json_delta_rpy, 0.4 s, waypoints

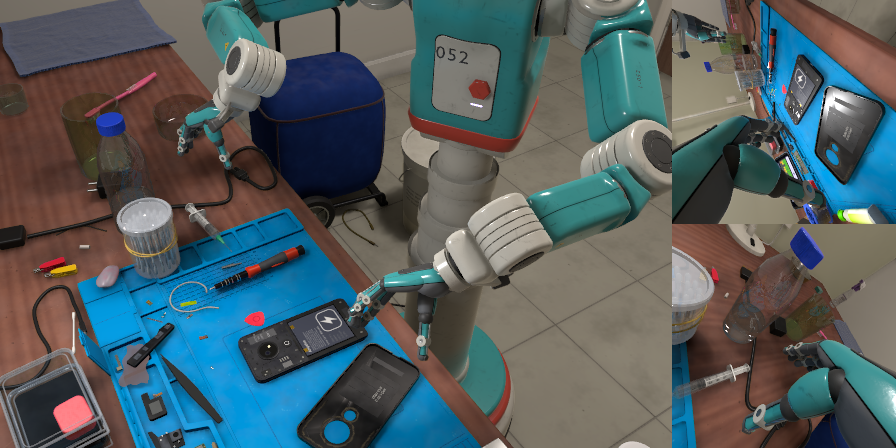R 311 -293 102, 13 0 -99, 1 -100 0, 63, tips 10 -8 81, 14 69 82, 3 70 83, -8 70 80, -19 69 68. L 477 60 93, 62 -6 -78, 20 98 9, 63, tips 10 8 81, 14 -69 82, 3 -70 83, -8 -70 80, -19 -69 68. Camera 867 194 608, -67 -34 -66, -45 89 0

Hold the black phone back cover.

{"right": {"position": {"x": -0.6, "y": 0.0, "z": -27.6}}, "left": {"position": {"x": 0.6, "y": 0.1, "z": -26.7}}}
